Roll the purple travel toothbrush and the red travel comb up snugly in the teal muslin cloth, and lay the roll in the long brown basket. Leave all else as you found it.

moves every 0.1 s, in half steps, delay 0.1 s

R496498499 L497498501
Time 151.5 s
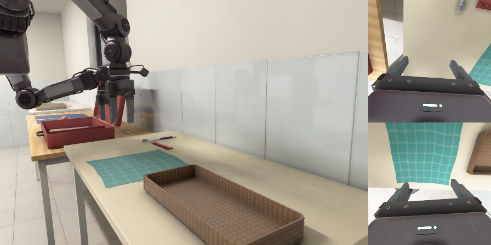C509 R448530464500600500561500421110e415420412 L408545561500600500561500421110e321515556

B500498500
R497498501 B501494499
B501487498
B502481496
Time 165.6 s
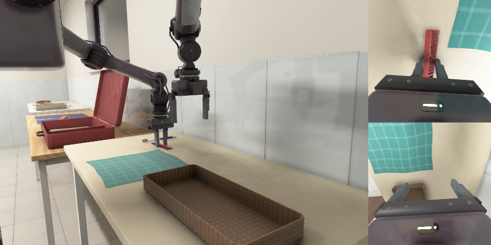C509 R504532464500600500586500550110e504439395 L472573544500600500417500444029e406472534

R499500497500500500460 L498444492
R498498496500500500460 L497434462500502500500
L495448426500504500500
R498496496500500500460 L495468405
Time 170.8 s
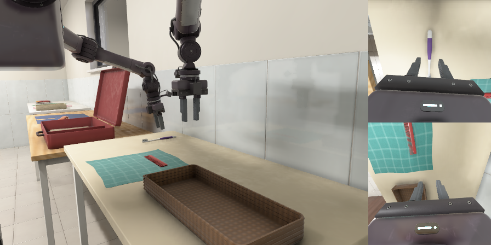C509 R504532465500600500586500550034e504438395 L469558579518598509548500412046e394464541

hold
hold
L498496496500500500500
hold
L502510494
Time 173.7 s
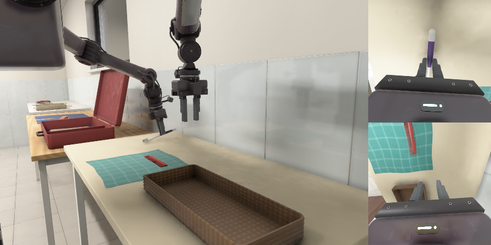C509 R504532465500600500586501550034e504438395 L472563574519598509542500409014e395465540

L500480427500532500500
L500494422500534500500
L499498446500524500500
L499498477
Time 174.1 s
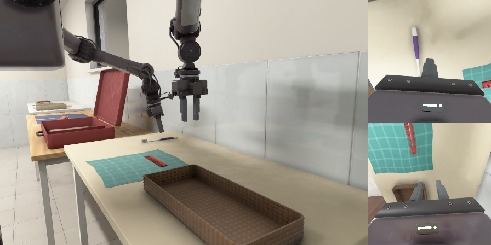C509 R504532464500600500586500550034e504438395 L472560560521598505521500402000e390464541

hold
hold
L499502509500496500540
L501506520500492500540
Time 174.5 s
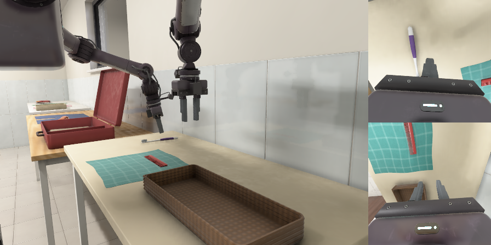C509 R504532465500600500586501550034e504438395 L472561561521598505521500402000e390464541

L501510530500490500540
L501512534500490500540
L499516536500490500530
L500518532500488500500
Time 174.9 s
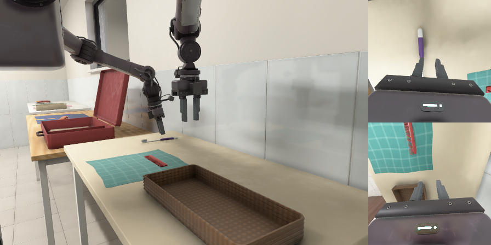C509 R504532465500600500586500550034e504438395 L472563568520598505528500404036e393465540

L500520524502488501500
L500520514503490499500
L499522504501492498500
L497520501
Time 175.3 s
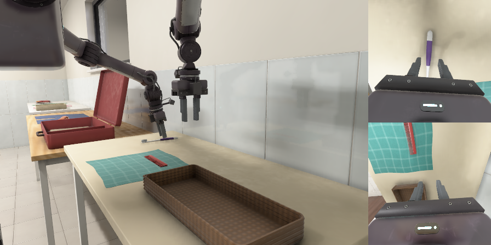C509 R504532465500600500586500550034e504438395 L472569573520598508536500407045e398469538

L498514496500498500500
L498510496
L499504497
hold
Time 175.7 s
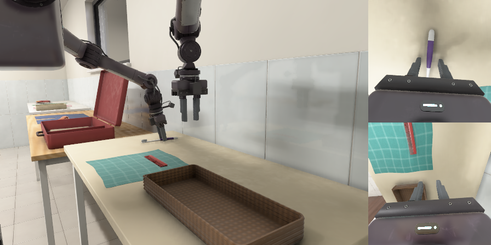C509 R504532465500600500586500550034e504438395 L472572573519598508537500407045e399470537

L498498496
L498498496500500500460
L498496496500500500460
L498496496500500500460
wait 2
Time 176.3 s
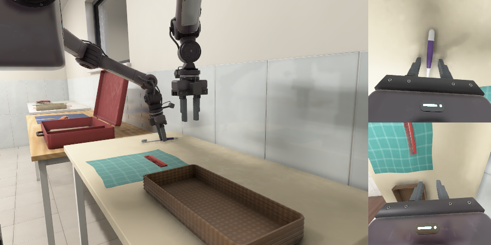C509 R504532465500600500586500550034e504438395 L472572573519598507537500407038e399470537

L499498497500500500462
hold
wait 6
L498496496
L497496493
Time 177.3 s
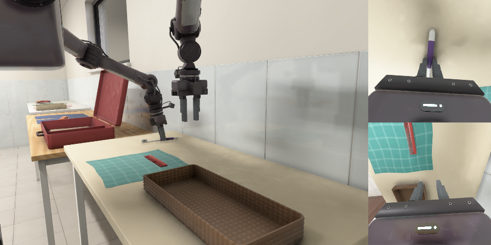C509 R504532465500600500586500550034e504438395 L473572573519598507537500407013e399470537

hold
hold
hold
L498476496
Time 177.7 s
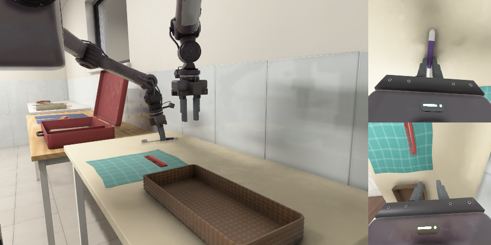C509 R504532465500600500586500550034e504438395 L472572573519598507537500407013e399470537

L498456492502502501500
L498446479502512501500
L498450457500522500500
L499464438500528500500
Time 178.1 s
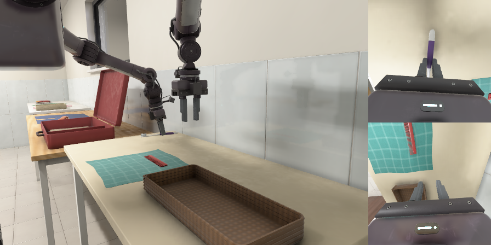C509 R504532465500600500586501550034e504438395 L473564570520598507531500405013e395467539

L499482424500532500500
L500494420500534500500e495492504
L498498418500534500500
L500498420498534499500
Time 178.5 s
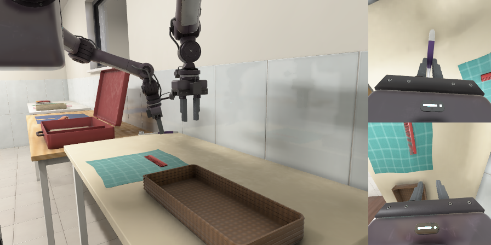C509 R504532465500600500586501550034e504438395 L473560552521598502504501400013e389464542

L497498420497536501500
L498498418500536500500
L500498420500536500500
L500498420500536500500
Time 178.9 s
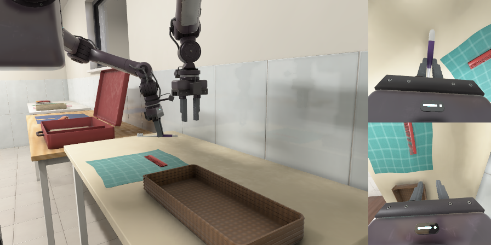C509 R504532465500600500586501550034e504438395 L473560535520598495477500403013e389464541

L498498418500538500500
L498498418500538500500
L500498420500536500500
L500498420500536500500e533502491
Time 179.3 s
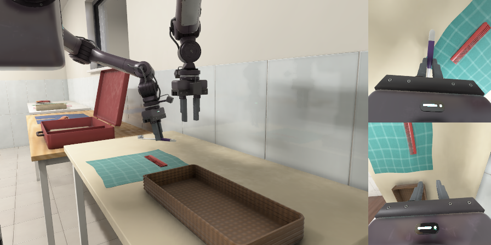C509 R504532465500600500586501550034e504438395 L473560517518598490450500413013e392466540

L498498418500536500500e536500491
L499498421500534500500
L498500418499534502500
L500500420500534500500
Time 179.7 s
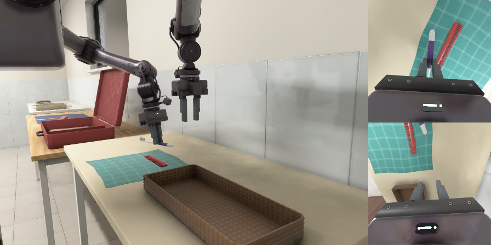C509 R504532465500600500586500550034e504438395 L473560500515598485429500430013e399466538

L499504424500532500500
L499512434500530500500
L498520447500526500500
L497530469500516500500
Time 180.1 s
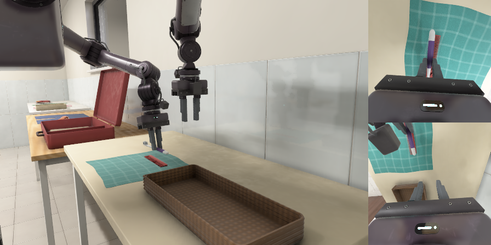C509 R504532464500600500586500550034e504438395 L473563485511598482415500448013e406469534

L499534487
L499530497
L497522501500500500521
L498510499
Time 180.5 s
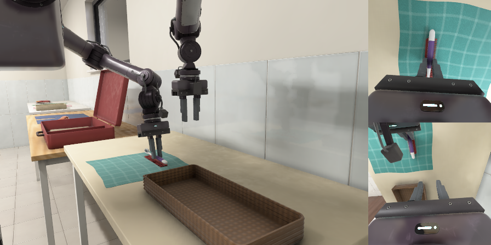C509 R504532464500600500586500550034e504438395 L473569484510598482413500450013e408472533

hold
hold
hold
hold
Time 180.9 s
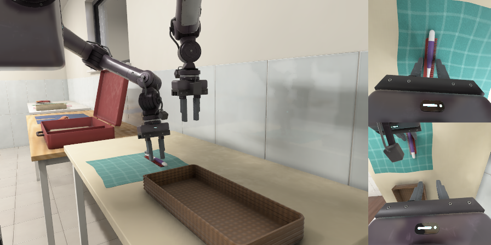C509 R504532464500600500586500550034e504438395 L473570484510598482413500450034e408472532

L498494499
L498468506
R498504499 L497444518504500501500e497468515
R496530502e496502517 L494456554508500503500e496464517
R495560504e492516526 L491482591510500507500
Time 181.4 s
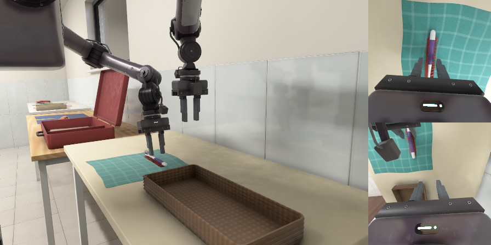C509 R504533465500600500586500550034e503439396 L473563487510598484413501450034e406467535

R496582509e490540532 L491498608510500507500
R495594511e488560528 L493506609511500505500
R496590509e486562524 L493508598513500506500
R494578505e485554526 L490508581512500508500
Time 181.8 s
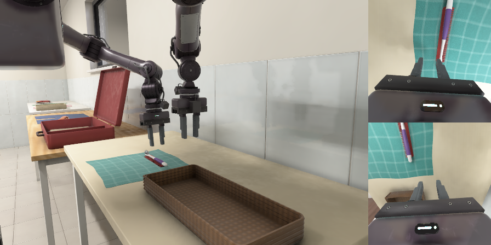C509 R503552467499600499586501550034e501449402 L471563511505600492413500450034e403463538

R497558505 L495502564513500506500
R497542501 L494502547513500506500
R498522499 L497500522
R499506497
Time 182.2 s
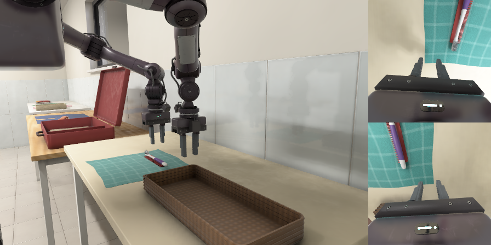C509 R502564468499600499586501550034e499456405 L470564524500600500413500450034e404462538

hold
hold
R499520497501502498500 L502520494
R502540497 L503542492
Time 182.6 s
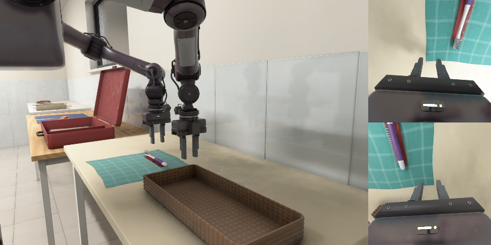C509 R503566468500600500587500550034e498457405 L470566524500600500413500450034e405463537

R502542497 L503544492
R502532497503500499488 L502532497501500498488
R498518496 L498516496
R496504495500500500476 L495504497502498501476
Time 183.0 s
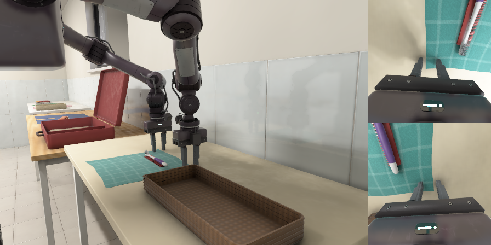C509 R503573468500600501587499550034e497461406 L471573523500600500413500450034e407466535

R495504494500500500500 L493504495
R493504493500500500466 L493504495500500500470
R495504494 L492504497
R495504494 L491504496
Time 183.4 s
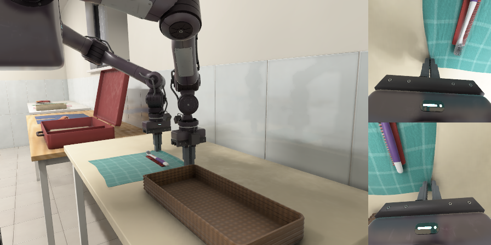C509 R502573468500600500587500550004e497461406 L470573523500600500414500450002e407466535

R491504492 L487504494
R488504492 L487504494
L489504495
R495504494
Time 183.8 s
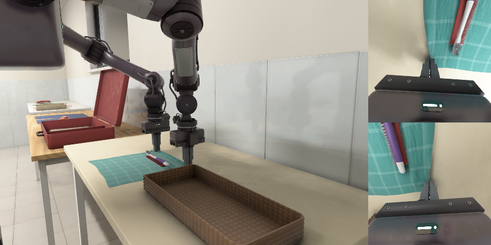C509 R501573467500600501587499550002e498461405 L469573522500600500414500450002e406466536

L495504497
hold
hold
R491480492 L490480493
R483456486 L481458489
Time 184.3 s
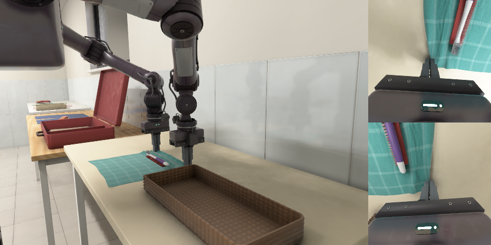C509 R500572467500600500587500550002e498461405 L468572522500600500414500450002e405466536

R470450480e516468480 L471450482
R456466472 L459462474
R448490469 L452488471
R452510471 L453510473e479500505
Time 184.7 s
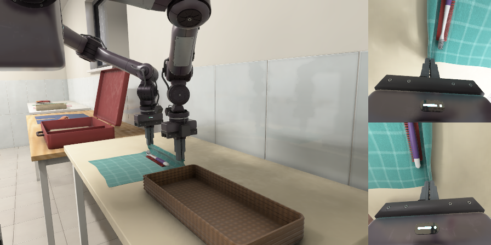C509 R492564462500600501587499550002e502456399 L460564517500600500414500450002e397463540

R463526477 L464526478
R477530484500500500532 L479530485500500500532
R487520491 L488520492
hold
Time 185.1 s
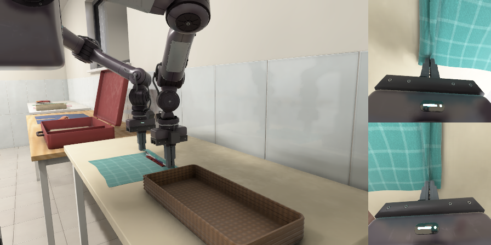C509 R486570458500600500587500550002e501459398 L455570514500600500414500450002e395464540

hold
hold
hold
hold
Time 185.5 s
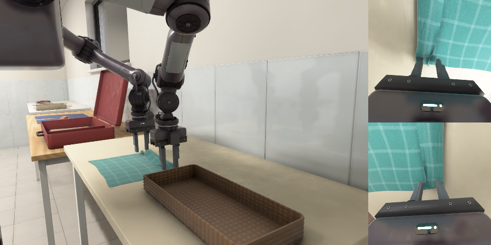C509 R486570458500600500587500550034e501459398 L454570514500600500414500450034e395464540

R499500497
R496500495 L496498495
R477496484 L475494483
R452490471 L452490471
R432478461 L432478461
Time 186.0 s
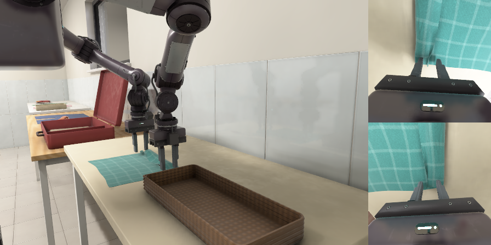C509 R483569457500600500587500550034e502459396 L451569512500600500414500450034e391464541

R424468455e507488486 L423468454
R418474453 L416474452
R416486452 L415486454
R418496453 L417494455e461492504
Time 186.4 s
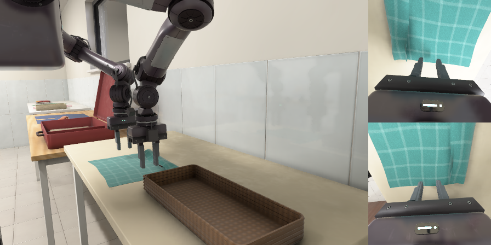C509 R468564448501600501587499550034e503458394 L436564504500600500414500450034e382462543

R421500455 L420500457
R429502458 L430502461
R439502465e491518513 L438502467
R452502471e493512514 L451502473
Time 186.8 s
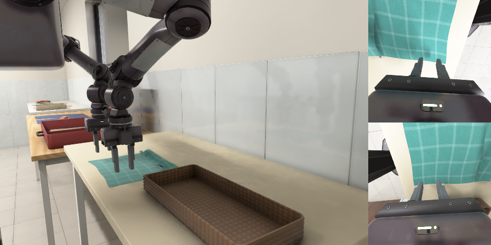C509 R449564438501600501587499550034e501464396 L417564494500600500414500450034e371462543

R464502478e493510510 L463500479
R482502488e498506503 L479500488
hold
hold
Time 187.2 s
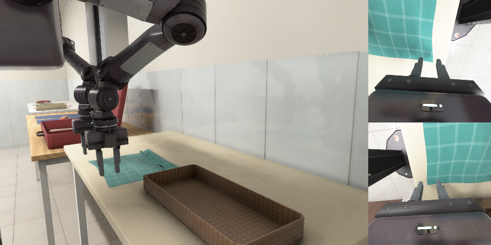C509 R443565434500600500587499550034e500465397 L411564491500600500414500450034e368461543

hold
hold
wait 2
R498500499 L498500499
hold
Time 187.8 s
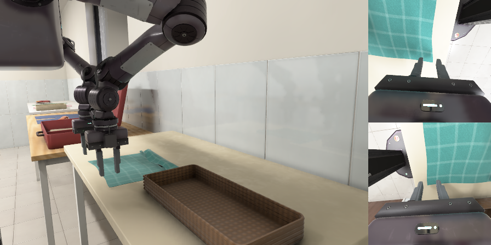C509 R443565435500600500587499550034e500465397 L411564491500600500414500450034e368461543

hold
hold
R501520498 L499520497
R503542499 L501542496
R501542498 L501542496
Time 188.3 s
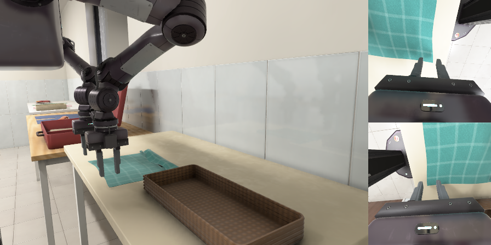C509 R444568435500600500587499550034e499468397 L411568491500600500414500450034e369464542

R501530498500498500488 L501530498500502500488
R500516500 L499516497
R501506498500500500477 L501506498501500498477
R503506499 L502506501
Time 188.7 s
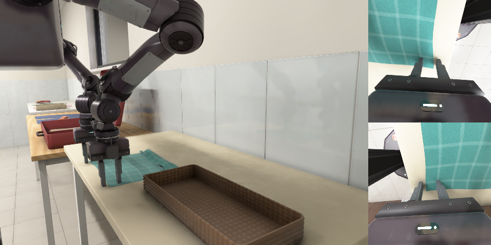C509 R444573435501600500586499550032e498470397 L411573491500600500413501450029e370465542

R506506499499500502490 L502506501499500502490
R506506499499500502494 L503506502499500502494
R509506501500500500495 L505506503499500502495
R511506502500500500495 L508506506499500502495
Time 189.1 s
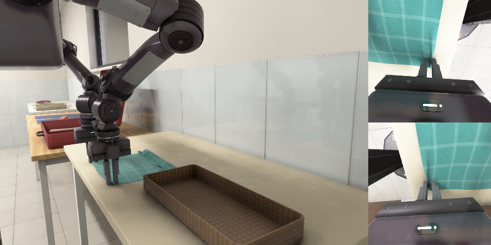C509 R444573436500600500586499551010e498469397 L412573491501600500413501451011e371465542

R511506502 L508506506
L505506503
hold
hold
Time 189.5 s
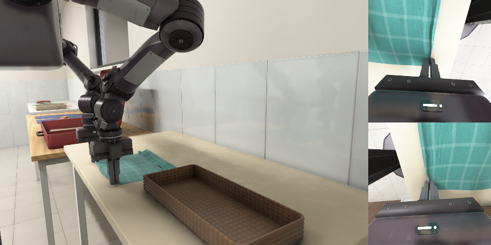C509 R446573436500600500586500551003e499469397 L413573492500600500413500451004e371465542

R504506498
hold
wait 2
R511476502 L510474507
R523444509e516460494 L521442512
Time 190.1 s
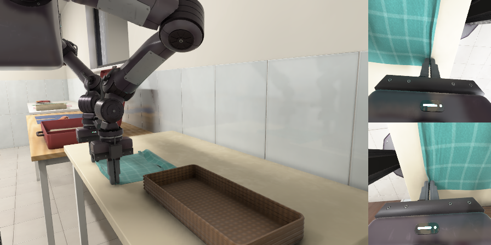C509 R447571437500600500586500551003e499468396 L414571492500600500413500451003e371465542

R535420517e520442492 L534420518
R546412522e522434486 L545412523
R561418532e519436484 L561418532
R573432538e514444483 L573432538
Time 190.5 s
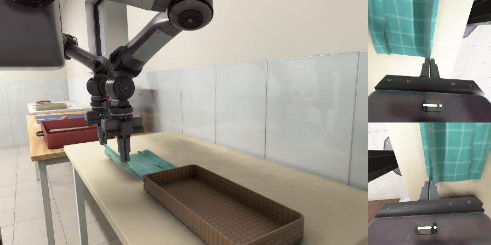C509 R457553443500600501586500551003e504454394 L424553498500600500413500451003e373458544

R583448545e509456487 L583448545e548474504
R588462549e505468493 L588462549e557468503
R591476551e501476503 L591474551e564468498
R592486549e496484512 L594486550e569472494
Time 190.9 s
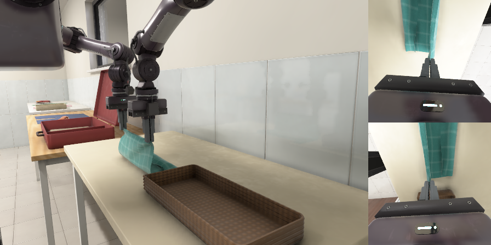C509 R476544454500600500586500551003e505446392 L444544509500600499413499450003e384451545

R592500549e494494523 L594500550503500499500e570482490
R593510552e490502532 L591510551e541494494
R590526550e486512541 L590524550e568512479
R585538546e480522550 L586538547e578518471
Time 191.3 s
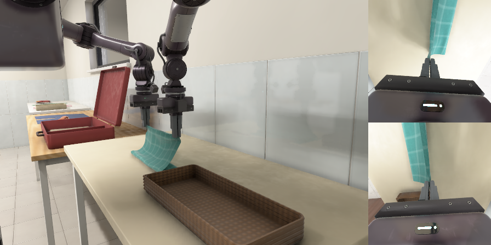C509 R497547466500600500586500551003e503446399 L464546521500600500413500450003e399450542

R578552542e474534555 L578554542e577526466
R568564535e466544559 L567564537e571532461
R549568527e462548559 L548568526
R532566517 L532564517
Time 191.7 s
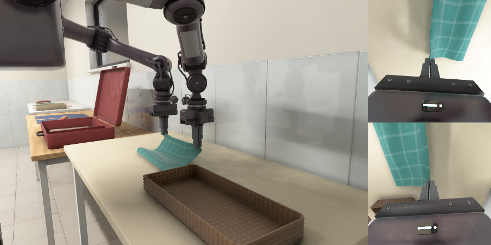C509 R512560475500600500586501551003e496455411 L480560530499600500413499451003e414456534

R518554510 L518554510
R509538504501502498531 L511538505501500498532
R504520501 L504520501
hold
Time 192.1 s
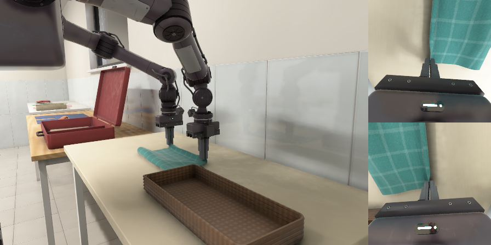C509 R515569477500600500587500550003e491462416 L483569532500600500413500451003e418462530

hold
L497498498
hold
hold
